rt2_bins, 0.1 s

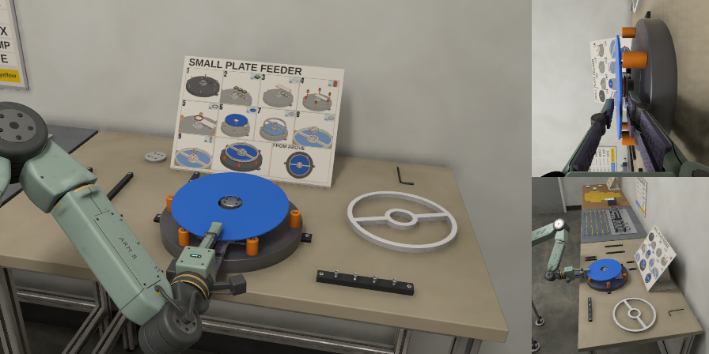R 720 -251 64, 100 0 1, 1 0 -100, 20. Base. Camera -36 -461 589, 88 14 -45, 18 -98 4

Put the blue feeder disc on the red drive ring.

0 128 128 128 128 128 128 212 128 128 128
